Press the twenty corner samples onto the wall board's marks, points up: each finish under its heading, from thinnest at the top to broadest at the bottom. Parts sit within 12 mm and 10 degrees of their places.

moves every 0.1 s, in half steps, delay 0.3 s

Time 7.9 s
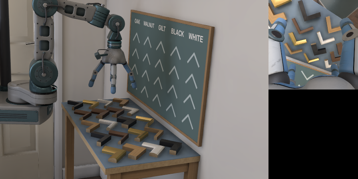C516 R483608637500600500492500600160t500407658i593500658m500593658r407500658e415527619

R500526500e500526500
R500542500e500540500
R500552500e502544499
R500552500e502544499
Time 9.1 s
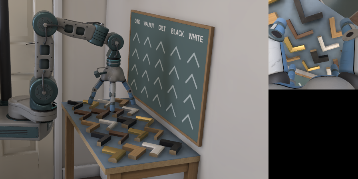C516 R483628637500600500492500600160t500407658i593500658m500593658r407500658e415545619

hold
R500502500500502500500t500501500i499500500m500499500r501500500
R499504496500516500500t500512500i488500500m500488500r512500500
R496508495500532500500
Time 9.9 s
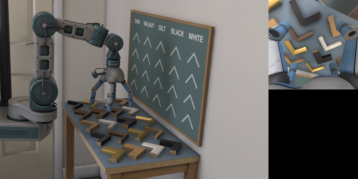C516 R482629636500600500511500599143t500419658i582500658m500582658r418500658e414546618

R492514490500540500500t500513500i488500500m500488500r512500500
R492516490500540500500t500511500i488500500m500488500r512500500
R494516490500540500500t500505500i495500500m500495500r505500500
R494516490500540500500t500503500i495500500m500495500r505500500
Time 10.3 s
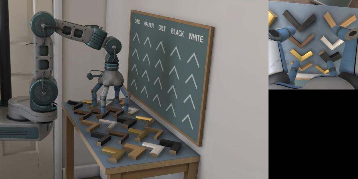C516 R480632634500600500540500592115t500435657i569500658m500569658r431500658e413546618

R494514490500540500500t500502500
R492514490500540500500t500506500i492500500m500492500r508500500
R492514490500540500500t500502500i497500500m500497500r503500500
R492516490501540502500t500499500i499500500m500499500r501500500
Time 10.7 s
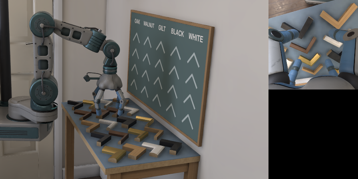C516 R479635631500600500565500576101t500441657i561500658m500561658r439500658e412546618

R494516490500540500500
R494516490500540500500
R492514490500540500500
R492516490500540500500
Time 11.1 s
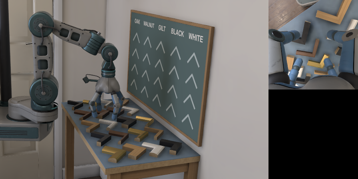C516 R477639629500600500584500554097t500442657i558500658m500558658r442500658e412546619

R494516490498540501500
R494516490498540501500
R494516490500540500500
R492516490500540500500
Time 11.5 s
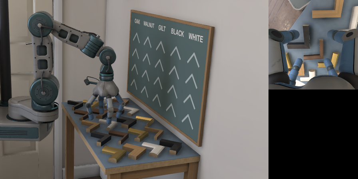C516 R476642627499600500596501527098t500442657i559500658m500559658r441500658e411546619

R492516490500540500500
R492518490500540500500
R494520490500540500500e505500496
R494522491500540500500
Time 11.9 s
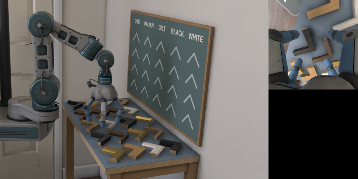C516 R474645625499600500600501497098t500442657i559500658m500559658r441500658e411546620

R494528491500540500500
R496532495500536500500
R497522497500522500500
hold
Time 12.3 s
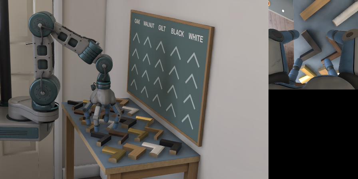C516 R473650623499600500595501468098t500442657i559500658m500559658r441500658e413546620

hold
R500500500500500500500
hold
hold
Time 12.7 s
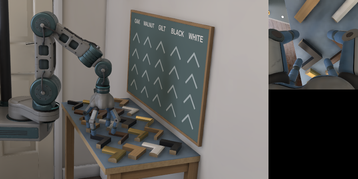C516 R472653623499600500591501459098t500441657i559500658m500559658r441500658e414546620

R500496478
R503494458
R502498445
R504504451
R501504470
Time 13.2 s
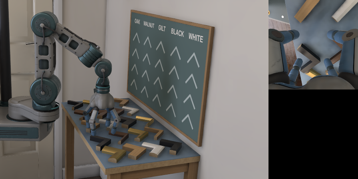C516 R473653620499600500591501458098t500441657i559500658m500559658r441500658e414546619

hold
hold
hold
R502500499
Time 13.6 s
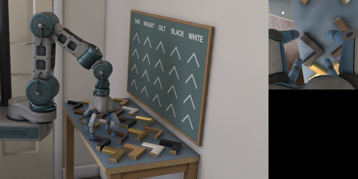C516 R473653612499600501591501459098t500441657i559500658m500559658r441500658e415546617

R502508499e503502492
R501520502499500498500e511502491
R500530500
R500532500
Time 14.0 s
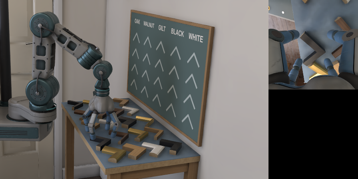C516 R473653612499600500591501459098t500441657i559500658m500559658r441500658e415546617

R500526500
hold
hold
R500500500
